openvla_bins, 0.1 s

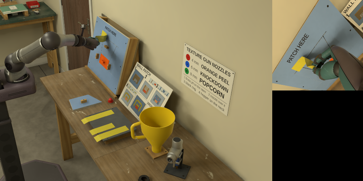R -285 -355 2380, 4 -33 94, 91 41 10, 0, tips 16 40 124, 24 50 125, 6 52 124, -10 43 56, -22 42 51. Base. Camera 1334, 1 -85 -53

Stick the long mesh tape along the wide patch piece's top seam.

122 126 129 128 128 128 0 128 128 128 128 128 128 128 128 128 128 128 128 128 128 128 128 128 128
